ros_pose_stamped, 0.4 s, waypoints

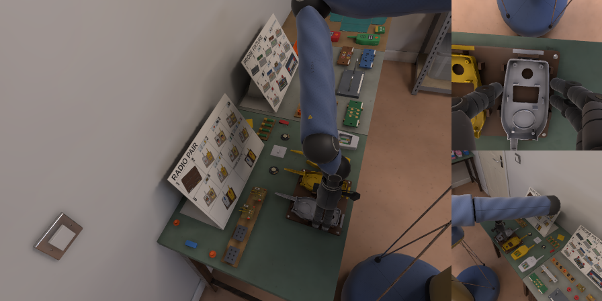R 451 -108 37, 0 1 -100, 18 98 1, 79, tips 0 -52 177, 15 48 178, -15 51 178. Base. Camera 541 371 979, 26 -57 -78, -96 -24 -15
pose: {position: {x: 0.4506, y: -0.1075, z: 0.0365}, orientation: {x: -0.091, y: -0.996, z: -0.007, w: 0.002}}
gripper: {position: 0.0794}
thumb: {thumb_x: 0.0000, thumb_y: -0.0522, thumb_z: 0.1765}
index: {index_x: 0.0152, index_y: 0.0483, index_z: 0.1783}
middle: {middle_x: -0.0152, middle_y: 0.0511, middle_z: 0.1779}
base: {forward: 0.0000, left: 0.0000, turn_left: 0.000}

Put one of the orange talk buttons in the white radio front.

pose: {position: {x: 0.4509, y: -0.1077, z: 0.0384}, orientation: {x: -0.091, y: -0.996, z: -0.007, w: 0.002}}
gripper: {position: 0.0842}
thumb: {thumb_x: 0.0000, thumb_y: -0.0549, thumb_z: 0.1765}
index: {index_x: 0.0152, index_y: 0.0531, index_z: 0.1782}
middle: {middle_x: -0.0152, middle_y: 0.0535, middle_z: 0.1779}
base: {forward: 0.0000, left: 0.0001, turn_left: 0.000}
